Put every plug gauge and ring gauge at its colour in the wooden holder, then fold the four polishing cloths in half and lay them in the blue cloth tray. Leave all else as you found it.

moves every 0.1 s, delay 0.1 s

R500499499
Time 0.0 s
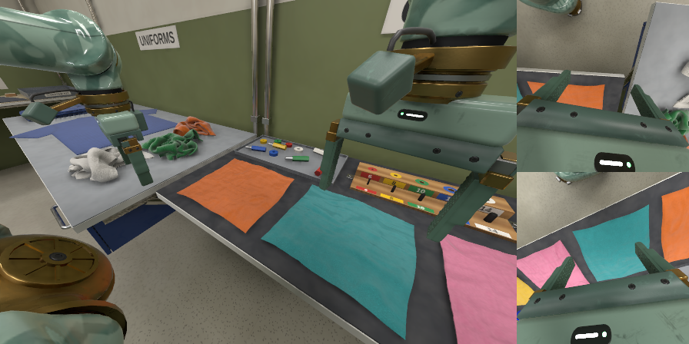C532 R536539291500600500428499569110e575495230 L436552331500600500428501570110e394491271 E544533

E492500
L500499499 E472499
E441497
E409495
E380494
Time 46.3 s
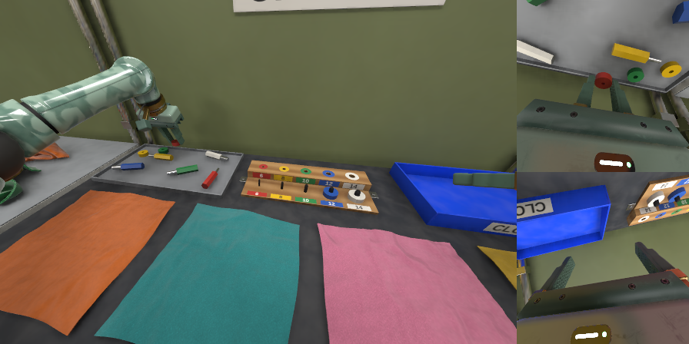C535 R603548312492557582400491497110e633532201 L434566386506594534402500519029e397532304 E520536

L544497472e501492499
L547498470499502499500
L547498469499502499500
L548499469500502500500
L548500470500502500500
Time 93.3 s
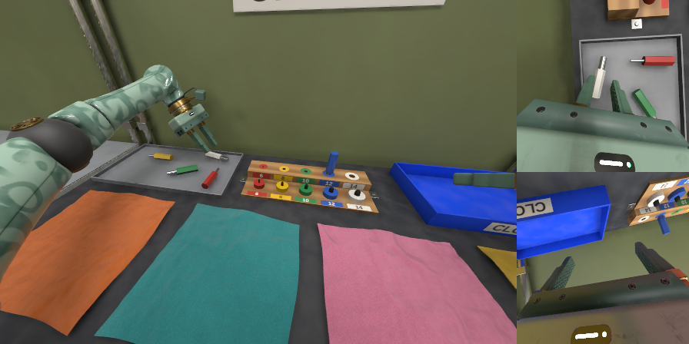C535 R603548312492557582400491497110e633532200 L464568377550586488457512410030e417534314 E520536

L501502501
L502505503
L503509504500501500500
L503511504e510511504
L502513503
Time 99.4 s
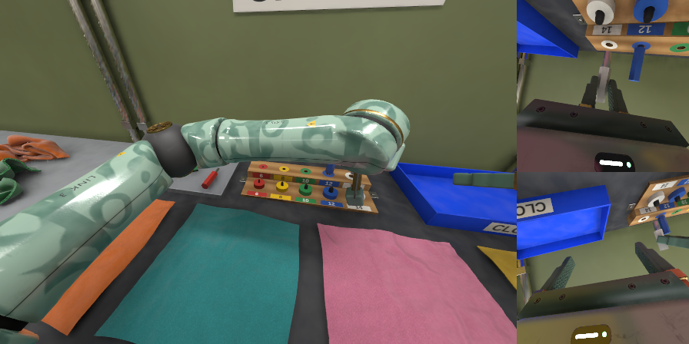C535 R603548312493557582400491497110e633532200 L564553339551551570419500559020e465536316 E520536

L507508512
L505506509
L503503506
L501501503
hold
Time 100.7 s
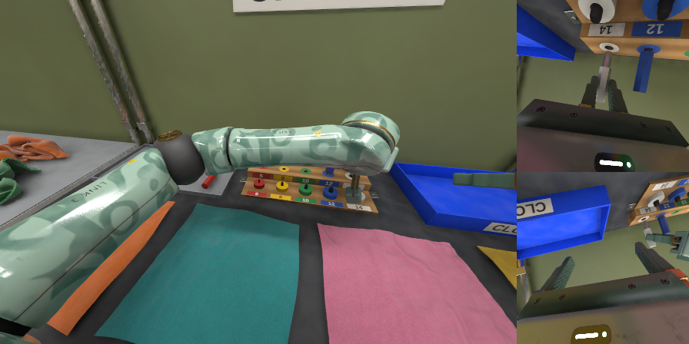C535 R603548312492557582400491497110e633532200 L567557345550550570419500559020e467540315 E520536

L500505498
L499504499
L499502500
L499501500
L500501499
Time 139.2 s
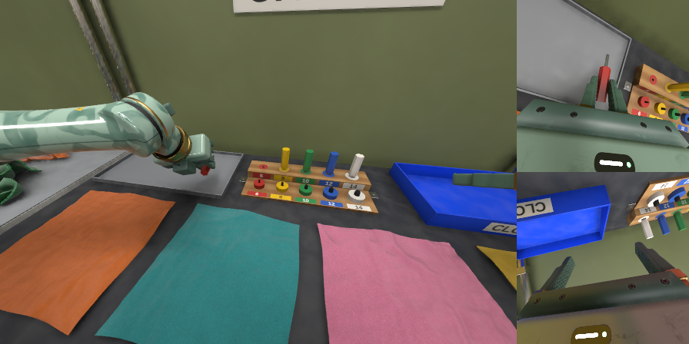C535 R603548312492557582400491497110e633532201 L469565347518575563598478498020e388527295 E520536

L505491501496486487500
L506492501496487487500
L507494501496487487500
L507494502496487488500
L507494502496487488500
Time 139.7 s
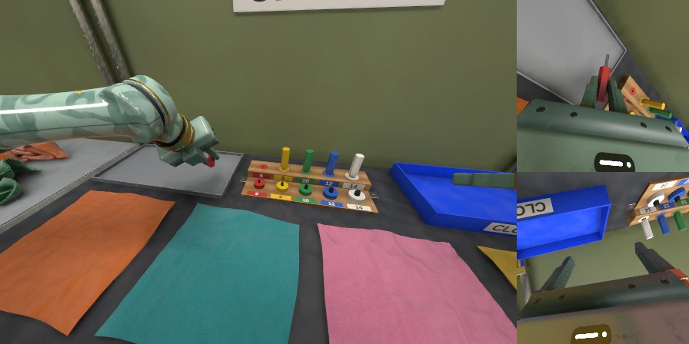C535 R603548312492557582400491497110e633532200 L472560348521575562587456524020e390524296 E520536

L507495501496487487500
L507495501496487487500
L508495501496487487500
L508495502496487487500
L508496502496487487500
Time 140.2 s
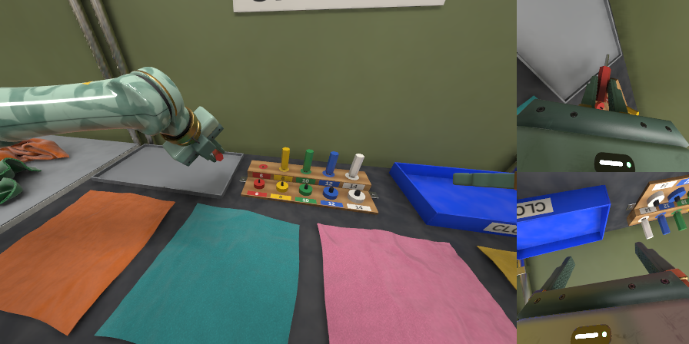C535 R603548312492557582400491497110e633532200 L477557349523575562562440550020e393522299 E520536

L507496502496487487500
L508496501496487488500
L508496501495487488500
L508495502495487487500e507493502
L508495502496486487500
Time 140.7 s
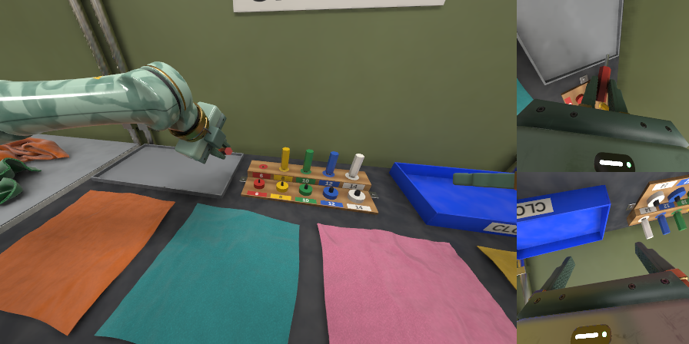C535 R603548312492557582400491497110e633532200 L480556350525575561536434566020e395521300 E520536

L508496501496487487500
L508497501496487487500
L508497502496487487500
L509496502496487488500
L509496502496486487500
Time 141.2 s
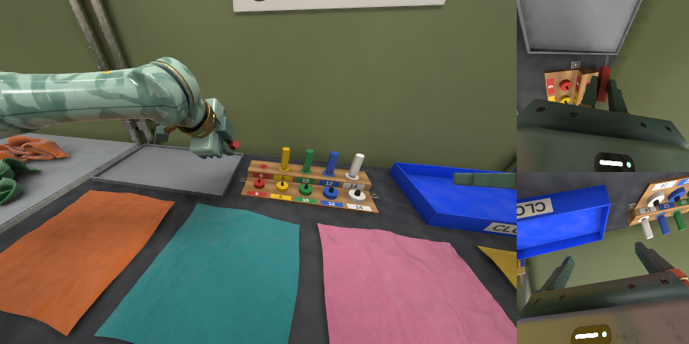C535 R603548312492557582400491497110e633532200 L485554352528573562498436577020e399518302 E520536

L509497502496486487500
L509497502496487487500
L509497502496487487500
L510497502496487487500
L510497502496487487500
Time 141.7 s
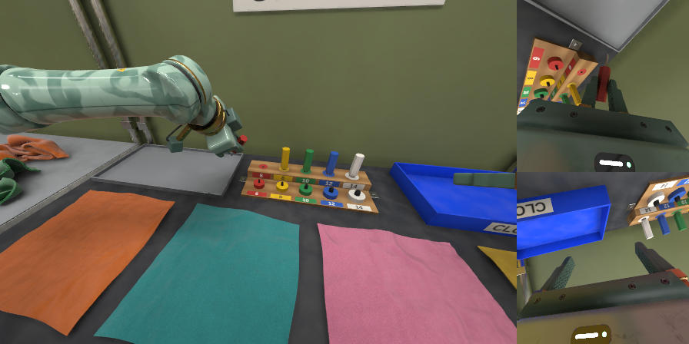C535 R603548312492557582400491497110e633532200 L490553353529571564467445577020e402517304 E520536

L510497502496487487500
L510498502496487487500
L510498502496487488500
L510498502496487488500e512493503
L510498502495486487500
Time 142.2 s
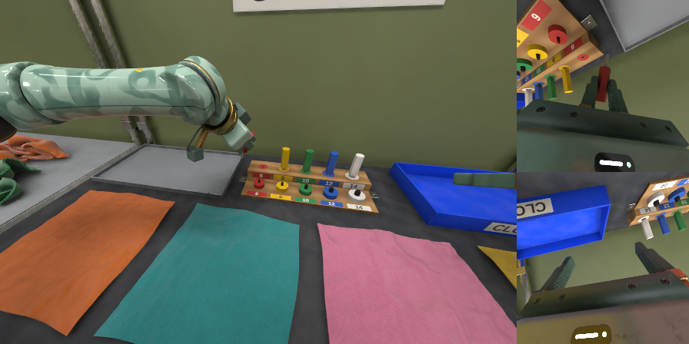C535 R603548312492557582400491497110e633532200 L496552355530569566435465567020e409515306 E520536

L510498502496486487500
L511500502496487487500
L511501502496487487500
L510501502496487487500
L509504502497489490500
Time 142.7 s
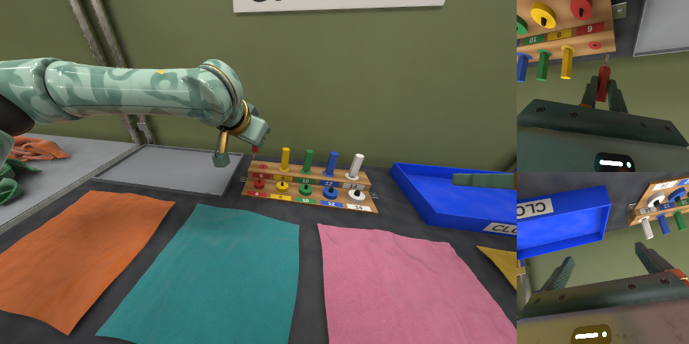C535 R603548312492557582400491497110e633532200 L502553356529568568414488549020e414514309 E520536

L508507502498492492500
L506508501498495495500
L504506500499497497500
L502503499
hold
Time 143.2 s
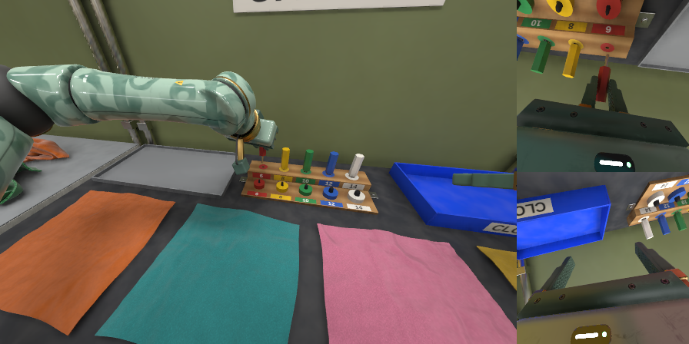C535 R603548312492557582400491497110e633532200 L506556357529567568408499539020e417515310 E520536

hold
hold
L500500499
L500501499
L500502499
L500503499
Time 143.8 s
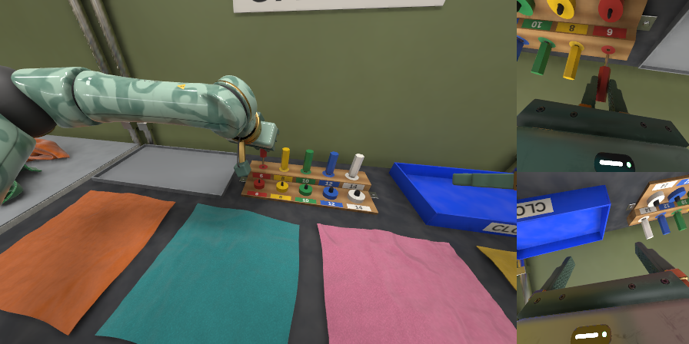C535 R603548312492557582400491497110e633532200 L506557357529567569408500539020e418515310 E520536

L500504499
L500505499
L500504499
L500504499
hold
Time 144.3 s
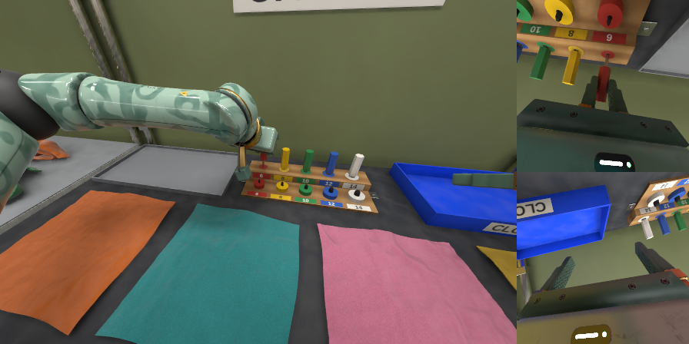C535 R603548312492557582400491497110e633532200 L506559357529567569408500539020e418517311 E520536

L499501499
hold
hold
L500499500
hold
hold
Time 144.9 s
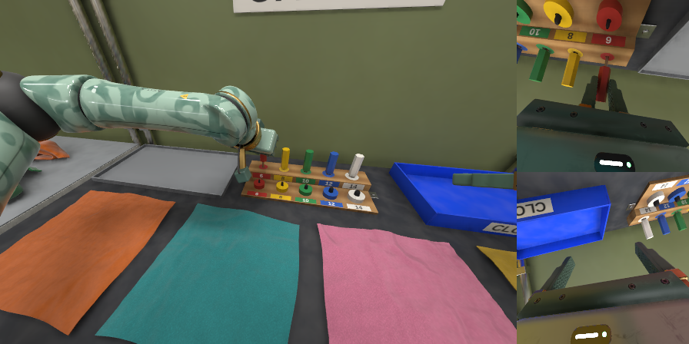C535 R603548312492557582400491497110e633532200 L506560357529567569408500539020e418517311 E520536

L500501499
L500502499
L499504499
L499505500
L500506500
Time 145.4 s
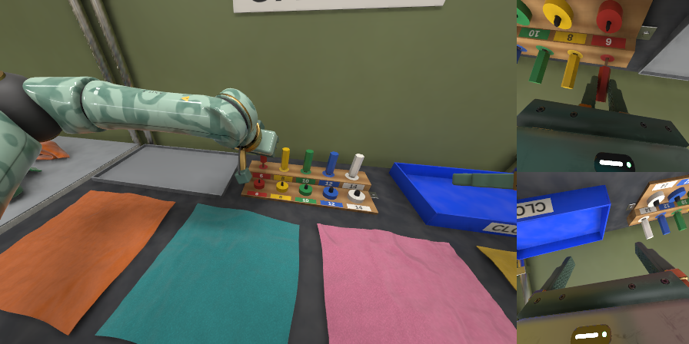C535 R603548312492557582400491497110e633532200 L506562357529567568408500539020e418518311 E520536

L500506500
L500505499
L499503499
hold
hold
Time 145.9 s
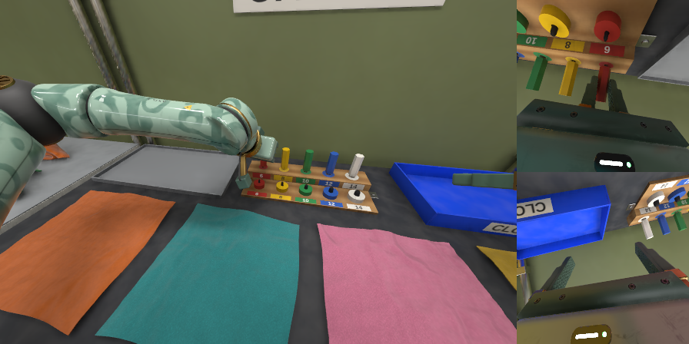C535 R603548312492557582400491497110e633532200 L506565357529567569408500539020e418519312 E520536

hold
L500500500500500500516
hold
hold
hold
hold
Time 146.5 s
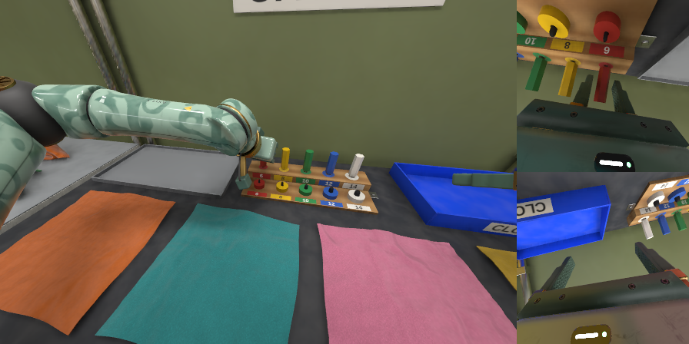C535 R603548312492557582400491497110e633532200 L506565357529567568408500539036e418520312 E520536

hold
R497499499499502501500 L498497496
R494499497498505503500 L497495492
R490499496497508504500 L495492488
R487500495497510505500 L493491485e492490494
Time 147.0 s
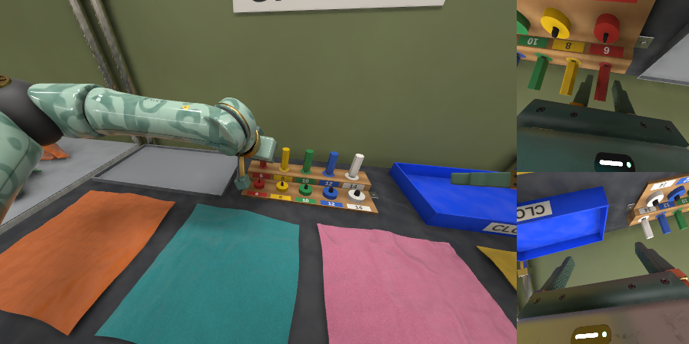C535 R602548311494558581401489500110e633531201 L505564356529567569408500539036e417519311 E520536

R483501494496513506500 L490490481499503501500
R480501493494515507500 L488489478498506503500
R479501493494516508500 L487492481498510506500
R480501493494517508500 L487495485497513508503
R479501492494517508500 L488497488497515509500
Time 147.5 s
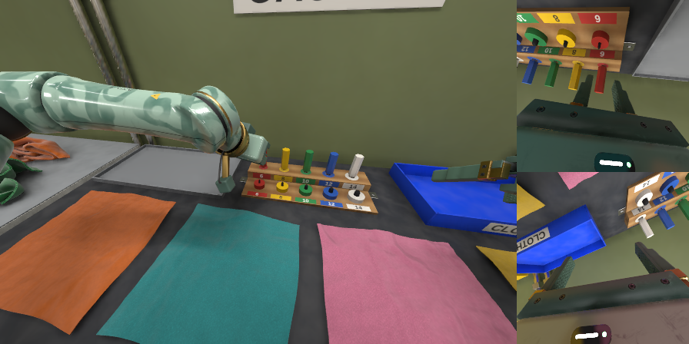C535 R593549309506565576406478526110e632527209 L500560346532569565412496547036e410516307 E520536

R479501492494516507500 L488499490497516509500
R479501492494516507500 L489500491496515508500
R479501492494516508500 L489500492496515508500
R478501492494516508500 L489500492497515509500
R478501492494516508500 L489500493497515509500
